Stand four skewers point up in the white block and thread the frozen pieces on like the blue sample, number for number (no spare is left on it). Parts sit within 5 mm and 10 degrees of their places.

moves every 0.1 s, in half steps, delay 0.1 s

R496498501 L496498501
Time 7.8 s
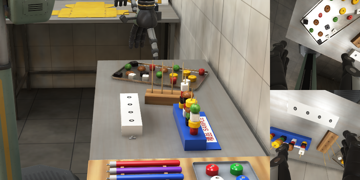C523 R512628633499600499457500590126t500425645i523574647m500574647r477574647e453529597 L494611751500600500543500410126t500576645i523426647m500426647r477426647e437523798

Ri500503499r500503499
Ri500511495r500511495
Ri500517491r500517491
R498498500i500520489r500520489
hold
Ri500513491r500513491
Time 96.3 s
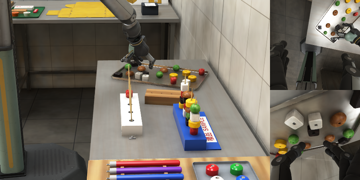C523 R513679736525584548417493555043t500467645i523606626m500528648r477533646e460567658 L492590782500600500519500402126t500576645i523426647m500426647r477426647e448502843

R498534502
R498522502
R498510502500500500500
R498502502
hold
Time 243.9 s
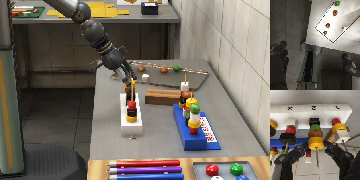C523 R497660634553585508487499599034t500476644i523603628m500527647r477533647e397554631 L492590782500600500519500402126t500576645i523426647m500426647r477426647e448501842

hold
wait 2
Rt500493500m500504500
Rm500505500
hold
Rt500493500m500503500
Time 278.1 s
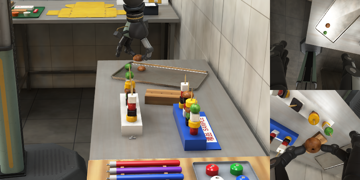C523 R504638638507599511428497569031t500471629i523585641m500520631r477585641e428552636 L492590782500600500519500402126t500576645i523426647m500426647r477426647e447501842

R472500411500486500500
R478504428
R484506453498496500500
R489504476
R493500493
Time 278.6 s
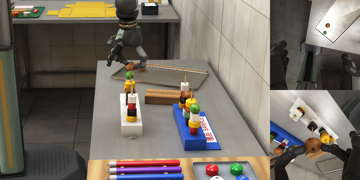C523 R499640619506599512422497563031t500471629i523585641m500520631r477585641e427552636 L492590782500600500519500402126t500576645i523426647m500426647r477426647e447501843

hold
hold
hold
hold
R500506502
R499516504
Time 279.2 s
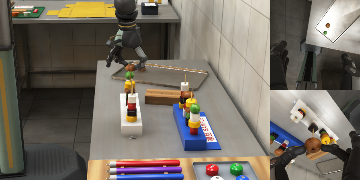C523 R498640618506599511422498563031t500471629i523585641m500520631r477585641e428552636 L492590782500600500519500402126t500576645i523426647m500426647r477426647e447501843

R497520504502500500500
R498518502
R498516502500500500500
R498514502
R497510504
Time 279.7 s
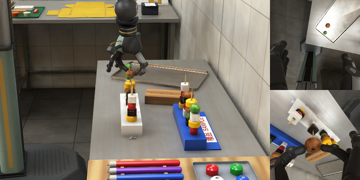C523 R499645619505599512422497563031t500471629i523585641m500520631r477585641e429553636 L492590782500600500519500402126t500576645i523426647m500426647r477426647e447501843

R497508504
R498510502
R498510502
R496512501
R496516501
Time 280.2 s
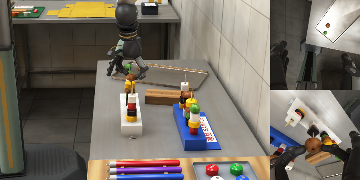C523 R499649619505599512422497563031t500471629i523585641m500520631r477585641e430554637 L492590782500600500519500402126t500576645i523426647m500426647r477426647e447501843

R496526501
R495536503
R495542503
R496542501
R498528502
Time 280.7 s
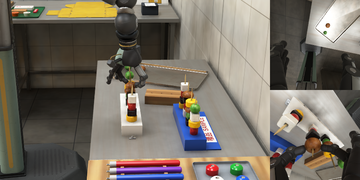C523 R498659619505599512422497563031t500471629i523585641m500520631r477585641e432556638 L492590782500600500519500402126t500576645i523426647m500426647r477426647e447501843

R498514502
hold
hold
Rt500505498i500498501m500493497r500498501
Ri500496502r500496502
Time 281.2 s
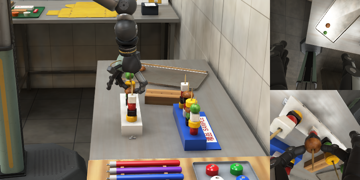C523 R498662619506599512422497563031t500471629i523585642m500520631r477585641e433557638 L492590782500600500519500402126t500576645i523426647m500426647r477426647e447501843

Ri500495503r500495503
Rt500504499i500496502r500496502
Rt500502500i500501500m500497499r500501500
Rt500499500i500503498m500501500r500503498
hold
Rt500498500m500501500
Rm500501500
Rt500497500m500503500
Rt500493501i500505498m500508500r500505498
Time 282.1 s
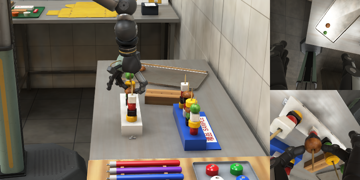C523 R498662619506599512422497563035t500469629i523584642m500522631r477584642e433557638 L492590782500600500519500402126t500576645i523426647m500426647r477426647e447501843

Rt500491505i500511493m500515500r500511493
Rt500494505i500514491m500511502r500514491
Rt500499502i500512491r500512491
Ri500509493r500509493
Rt500503498
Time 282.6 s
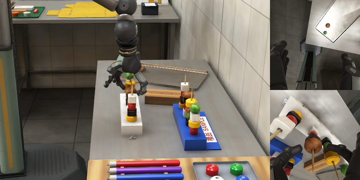C523 R498662619506599512422497563054t500463632i523599632m500534633r477599632e433557638 L492590782500600500519500402126t500576645i523426647m500426647r477426647e447501843

Rt500502499m500499500
Rr500502499
Ri500501499
hold
hold
R494472499r500501499
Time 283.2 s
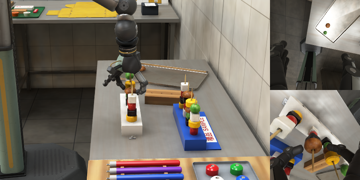C523 R498662619506599512422497563051t500465631i523602630m500534633r477602630e433557638 L492590782500600500519500402126t500576645i523426647m500426647r477426647e447501843

R490446497r500502498
R486432496501506496500
R480430499503514492500
R476442501506522489500
R477454503506528487500
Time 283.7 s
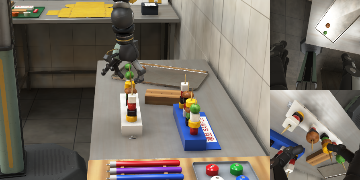C523 R496650618509599512426499567051t500465631i523602629m500534633r477601631e424553635 L492590782500600500519500402126t500576645i523426647m500426647r477426647e447501843

R479464503506530485500
R479466503508532483500
R477470503508532483500e428502494
R475472505506530485500
R473476506506530485500
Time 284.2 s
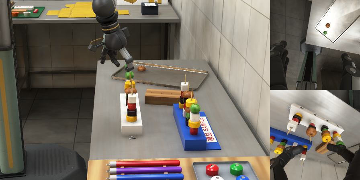C523 R491640618526596513448503585051t500465631i523602629m500534633r477601631e404550631 L492590782500600500519500402126t500576645i523426647m500426647r477426647e447501843

R469480506506530485500
R467484506508530483500
R465486507508532483500
R461490507506530485500
R455494508506530485500e423524520
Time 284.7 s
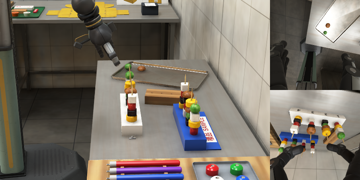C523 R483635619545589507478503598051t500465631i523602629m500534633r477601631e378553634 L492590782500600500519500402126t500576645i523426647m500426647r477426647e447501842

R446494509506524487500
R442494510503516490500
R455488508501508494500
R471482506
hold
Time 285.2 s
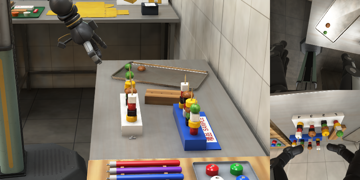C523 R471634621553585502495501600051t500465631i523602629m500534633r477601631e363555639 L492590782500600500519500402126t500576645i523426647m500426647r477426647e447502842

R496496501
hold
hold
hold
hold
